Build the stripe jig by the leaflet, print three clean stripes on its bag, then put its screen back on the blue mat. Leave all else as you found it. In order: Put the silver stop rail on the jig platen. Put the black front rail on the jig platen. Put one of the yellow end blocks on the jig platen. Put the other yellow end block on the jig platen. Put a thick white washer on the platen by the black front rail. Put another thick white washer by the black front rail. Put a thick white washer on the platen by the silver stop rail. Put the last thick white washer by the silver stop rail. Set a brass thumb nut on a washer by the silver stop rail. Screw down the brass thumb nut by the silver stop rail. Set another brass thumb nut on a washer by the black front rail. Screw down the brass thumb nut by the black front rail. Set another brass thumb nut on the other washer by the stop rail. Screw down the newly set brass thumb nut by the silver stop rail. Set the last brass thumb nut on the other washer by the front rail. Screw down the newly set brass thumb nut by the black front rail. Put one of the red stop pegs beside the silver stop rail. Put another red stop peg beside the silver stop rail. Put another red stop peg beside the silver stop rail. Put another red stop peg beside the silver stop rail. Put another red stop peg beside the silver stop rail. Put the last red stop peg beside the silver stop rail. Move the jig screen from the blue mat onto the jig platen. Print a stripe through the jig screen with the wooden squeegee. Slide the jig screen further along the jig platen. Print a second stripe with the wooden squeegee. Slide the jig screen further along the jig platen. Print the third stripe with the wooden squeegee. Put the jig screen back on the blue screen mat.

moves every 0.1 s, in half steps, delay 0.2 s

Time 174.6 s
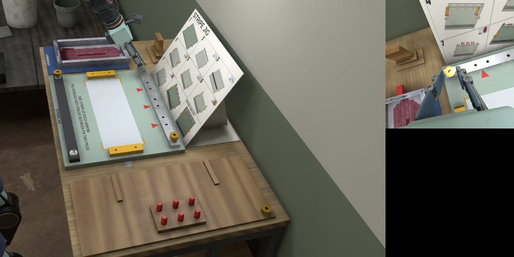C539 R474719606546588514531499405039e403598546

R508498506477442534500
R507500507476442533500
R505502503482458524500
R501504501488476514500e518560505
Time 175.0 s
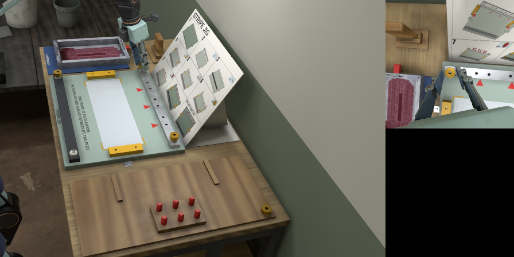C539 R475718606516598513566499425039e427605532

R497502503491484508500e521556497
R497502505493484507500e527568492
R504502502494486505500e529576487
R507502499496494501500
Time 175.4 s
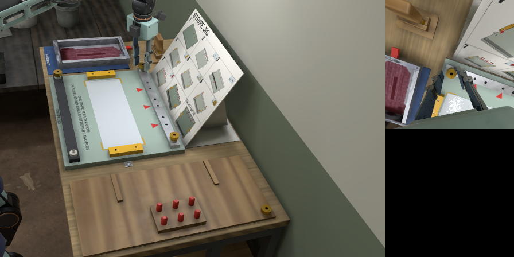C539 R475719607501600504582502442039e433620532

R504500499500500500461
R497498503500500500500
hold
hold
